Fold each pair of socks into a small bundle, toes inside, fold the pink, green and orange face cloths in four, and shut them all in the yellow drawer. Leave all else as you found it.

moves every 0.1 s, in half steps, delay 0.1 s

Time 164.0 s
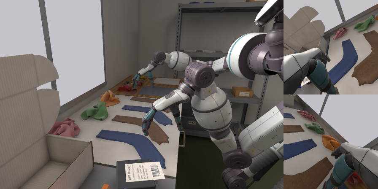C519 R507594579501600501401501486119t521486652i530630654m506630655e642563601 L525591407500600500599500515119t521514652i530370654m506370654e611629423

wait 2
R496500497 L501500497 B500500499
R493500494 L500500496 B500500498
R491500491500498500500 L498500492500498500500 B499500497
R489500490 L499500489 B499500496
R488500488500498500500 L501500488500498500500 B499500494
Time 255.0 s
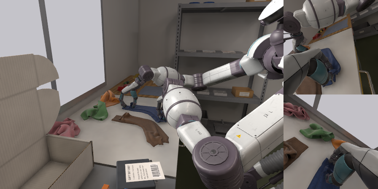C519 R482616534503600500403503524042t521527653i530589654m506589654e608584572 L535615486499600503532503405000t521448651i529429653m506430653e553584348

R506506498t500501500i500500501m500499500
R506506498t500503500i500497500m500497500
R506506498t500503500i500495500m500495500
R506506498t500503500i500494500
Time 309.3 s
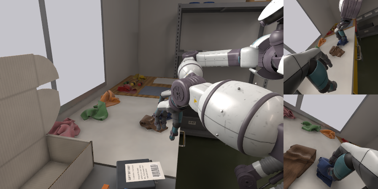C519 R538609495488598513434482573004t521549651i530573654m506574654e591542576 L528593409496600509541510409055t521480653i530404655m505404655e597547283

R508506490t502518493i499484494m500492497e487482491
R508504492t502514495i499487496m500494498e487480489
R507500494t502512496i499488496e489480490
R506500492t501508498i500491497m500496499e486476487
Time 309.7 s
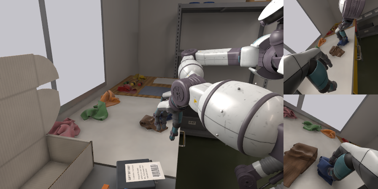C519 R539610493488598513434482573004t521548651i530573655m506574654e589538574 L528593409496600509541510409055t521480653i530404655m505404655e597547283

R506498492t501500500i500497499m500499500e489478488
R508500492t500491501i500505500m500504500e486474487
R509498494t500494501i500502500m500501500e489476490
R507498494t500492501i500505500m500504500e489476488
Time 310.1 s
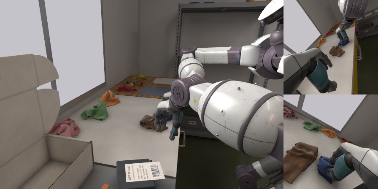C519 R541610491488598513434482573013t521542653i530575655m506576654e586533572 L528593409496600509541510409055t521480653i530404655m505404655e597547283

R507498494t500496501i500502500m500502500e491478488
R506498492t500495500i500505500m500505500e488476487
R506498492t500494500i500507500m500506500e488474487
Rt500491500i500509500m500509500
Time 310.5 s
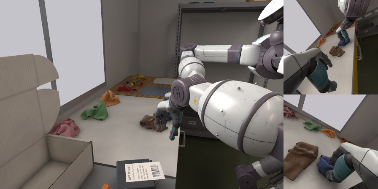C519 R542609490488598513434482573023t521536653i530580655m505580655e584529570 L528593409496600509541510409055t521480653i530404655m505404655e597547283

Ri500507500
hold
hold
hold
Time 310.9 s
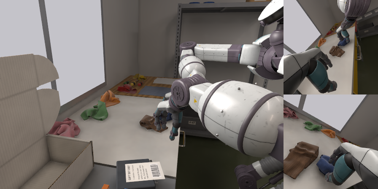C519 R542609490488598513434482573039t521528653i530588655m505588655e584528569 L528593409496600509541510409055t521480653i530404655m505404655e597547283

R500490500498500499500e502484501
R500480500495500497500m500501500e506468507
R499466502492498494500t500497500i500502500m500503500e510440508
R499462504492494492500t500499500i500501500m500501500e518430514
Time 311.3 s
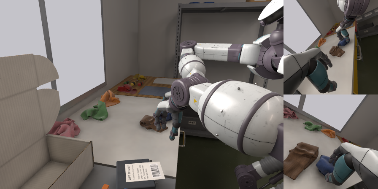C519 R542606489489599511434485573040t521528653i530588655m505588655e585522570 L528593409496600509541510409055t521480653i530404655m505404655e597547283

R499458502492492492500t500497500i500503500m500503500e522440519 Le500500500
R499460502492490492500t500499500i500501500m500501500e526458522
R501470504494490491500t500496500i500504500m500503500
R495464505497488495500t500499500i500501500m500501500
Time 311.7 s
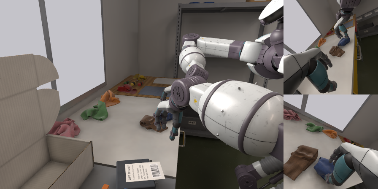C519 R542599490494600505429492570045t521526653i530591655m505591655e590512574 L528593409496600509541510409055t521480653i530404655m505404655e597547283

R497470511497484495500t500496500i500504500m500504500
R497472519497480495500t501499500i500501500m500501500
R497472536499476496500t501496500i500504500m500504500
R494474549499472496500t500499500i499500500m501500500e575480557
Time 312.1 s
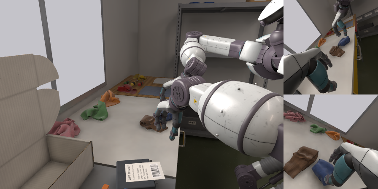C519 R542593492498600503421496561051t521523653i530594655m505594655e598509581 L528593409496600509541510409055t521480653i530404655m505404655e597547283

R493476560497466497500t500496500i500503500m500503500
R493476566498464499500t500499500i500501500m500501500
R496480571498462499500t500496500i500504500m500504500
R495482574498462499500t500499500i500501500m500501500e619508566
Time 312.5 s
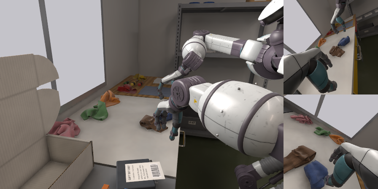C519 R541588504499600502409498542056t521520653i530596655m506597655e618507595 L528593409496599509541510409055t521480653i530404655m505404655e597547283

R494488572498462499500t500496500i500504500m500504500e614512557
R495490567498462501500t500499500i500501500m500501500e605514545
R498496563498464501500t500496500i500504500m500504500e594514535
R499498558498466499500t500499500i500501500m500501500
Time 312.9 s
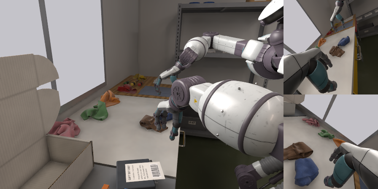C519 R540585518500600501401500516062t521517653i530599655m506600655e638509604 L528593409496599509541510409055t521480653i530404655m505404655e597547283

R498500556498468501500t500496500i500504500m500504500
R498502554498468501500t500499500i500501500m500501500
R500502554498468501500t500495500i500504500m500504500
R500500554499466498500t500498500i500501500m500501500
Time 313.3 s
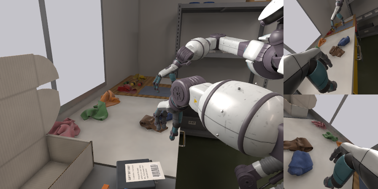C519 R540585529500600500400500493068t521514653i530602655m506603655e652513608 L528593409496599509541510409055t521480653i530404655m505404655e597547283

R500500554500466500500t500495500i500504500m500504500
R501500551500468500500t500499500i500501500m500501500
R500500541500476500500t500496500i500504500m500504500
R501498529498482501500t500493500i500507500m500507500
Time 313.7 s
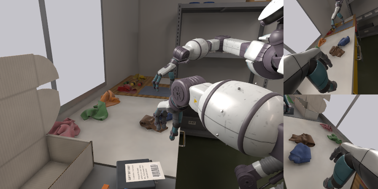C519 R540586540500600500404500471074t521510654i530605655m506606655e660515610 L528593409496600509541510409055t521480653i530404655m505404655e597547283

R500500515t500490500i500510500m500510500
R500500506500496500500t500490500i500510500m500510500
R500500500i500506500
hold
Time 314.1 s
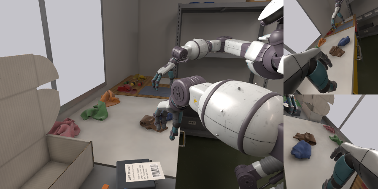C519 R540585543500600500406500465099t521498654i530618655m506618655e662516610 L528593409496600509541510409055t521480653i530404655m505404655e597547283

hold
L493500520500496500500
L484500543498492499500m500501500
L475502569495488497500
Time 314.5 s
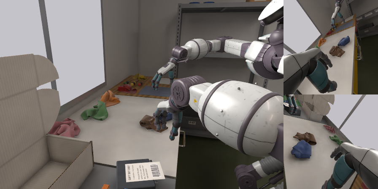C519 R541585542500600500406500465100t521497654i530618655m506618655e662516610 L527593413496600509543509410055t521480653i530404655m505404655e594550285

L468502583493486498500t500499500i500501500
L468500589493484498500
L471500588493484498500m500501500
L472500584493484498500i500501500
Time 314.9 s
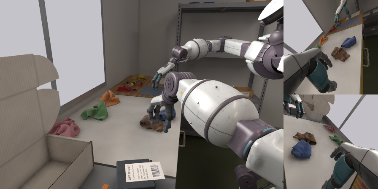C519 R540585543500600500406500465100t521498654i530618655m506618655e661516610 L521593427498600505552505414054t521479653i530405655m506405655e577563301

L472500582493484498500t500499500
L473502579493484498500
L475502577493484498500t500499500i500501500m500501500e437520583
Re502492499 L476502574495484497500t500497500i500503500m500502500
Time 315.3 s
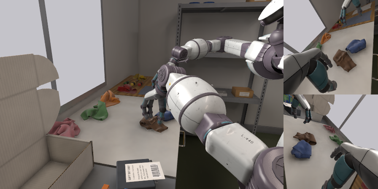C519 R540585543500600500406500465100t521498654i530618655m506618655e661516610 L516594443501600500561500421052t521479653i530406655m506406655e563569318

L478502572495482497500t500499500i500501500m500501500
L480506567495482497500
L479504563495482497500
L481510561495484497500
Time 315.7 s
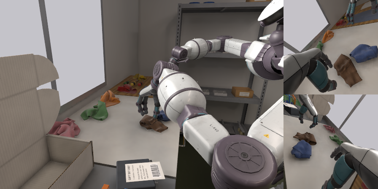C519 R540585542500600500406500465100t521498654i530618655m506618655e661515610 L512594456504600497570495429050t521477653i530407655m506407655e553572335

L480514559495484497500t500499500i500501500
L484520556495482495500
L485526554495482495500e478506566
L485528552495482495500
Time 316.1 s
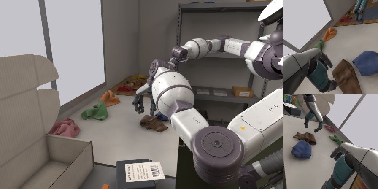C519 R540585542500600500406500465100t521498654i530618655m506618655e661515610 L508598469509599494579489439049t521477653i530408655m506407655e548574349

L486528547495482497500m500501500
L491528536497484497500
L494518524499490498500
L497510511500494500500
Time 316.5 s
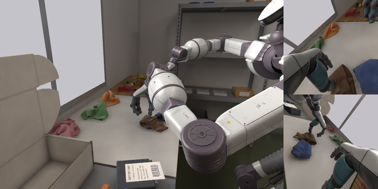C519 R540586543500600500406500465100t521498654i530618655m506618655e661515610 L506603476513599493584485448048t521477653i530408655m506408655e546576359

hold
L500500500
hold
hold
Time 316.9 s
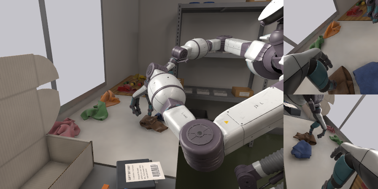C519 R540585542500600500406500465100t521498654i530618655m506618655e661515610 L506604477513599493585485449048t521477653i530408655m506408655e546577359

L501510502t500499500i500501500
L501518502i500502500m500502500
L501528504t500498500m500501500
L501530504t500494499i500504499m500502499
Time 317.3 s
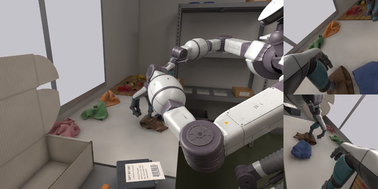C519 R540585542500600500406500465100t521498654i530618655m506618655e661515610 L506608478513599493585485449045t521475653i530410655m506409655e546578359

L501532504t500499500i500501500m500501500
L501528502i500499500
L501524502
L500520500i500499500
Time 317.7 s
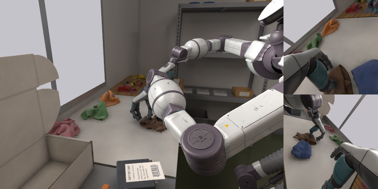C519 R540585542500600500406500465100t521498654i530618655m506618655e661515610 L506612478513599493585485449043t521474653i530410655m506410655e548581360

L500516500
L500512500
hold
L500510500
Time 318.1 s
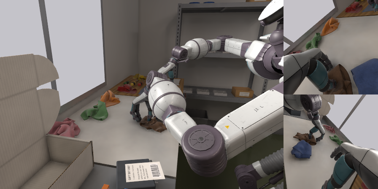C519 R540585542500600500406500465100t521498654i530618655m506618655e661515610 L506614478513599492585485449044t521474653i530410655m506410655e548581360

Lt501501501
hold
hold
L503510497t501499500
L505512497t501495499i500503499m500502499
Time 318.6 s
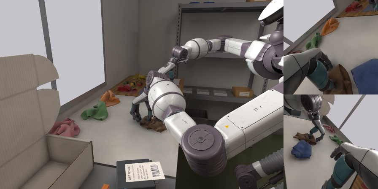C519 R540585542500600500406500465100t521498654i530618655m506618655e661515610 L506614478513599492585485449044t521474653i530410655m506410655e548581360

L507512496t501498500i500501500m500502500
L507512496t501496500i500504500m500505500e502498491
L505512497e502498491
L505512497i500504500m500505500
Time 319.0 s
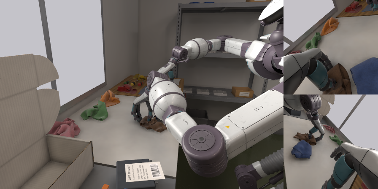C519 R540585542500600500406500465100t521498654i530618655m506618655e661515610 L507614478513599492585485449035t520469653i530413654m506415654e548580359

L505512497t501498500i500504500m500505500
L507512494t501498501i500504500m500505500
L507512494i500504500m500505500
L507512494t501497501i500504500m500505500
